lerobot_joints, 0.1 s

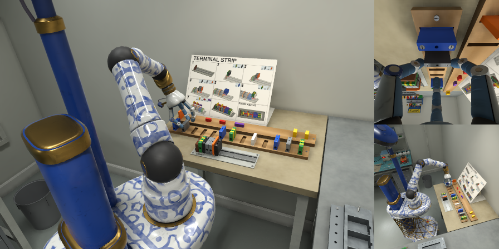R joints -76 48 -38 84 3 67 54, 431 313 60, 16 -43 -89, 97 -12 23, 52, tips 0 -36 147, 32 21 147, -24 14 146. Torso joints 481. Base. Camera -259 -495 675, 56 65 -51, 72 -68 -9
{"j1.pos": -75.5, "j2.pos": 48.1, "j3.pos": -37.6, "j4.pos": 84.0, "j5.pos": 2.8, "j6.pos": 67.2, "j7.pos": 54.0, "grip.pos": 37, "thumb_x.pos": 0.0, "thumb_y.pos": -35.9, "thumb_z.pos": 147.1, "index_x.pos": 32.4, "index_y.pos": 20.7, "index_z.pos": 146.8, "middle_x.pos": -23.9, "middle_y.pos": 13.8, "middle_z.pos": 146.3, "t1.pos": 480.5, "forward.pos": 0.0, "left.pos": 0.0, "turn_left.pos": 0.0}

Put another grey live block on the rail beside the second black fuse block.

{"j1.pos": -75.7, "j2.pos": 47.2, "j3.pos": -37.9, "j4.pos": 83.7, "j5.pos": 2.4, "j6.pos": 68.3, "j7.pos": 53.9, "grip.pos": 23, "thumb_x.pos": 0.0, "thumb_y.pos": -23.9, "thumb_z.pos": 143.1, "index_x.pos": 19.4, "index_y.pos": 10.7, "index_z.pos": 142.8, "middle_x.pos": -17.9, "middle_y.pos": 9.8, "middle_z.pos": 142.3, "t1.pos": 480.5, "forward.pos": 0.0, "left.pos": 0.2, "turn_left.pos": 0.0}
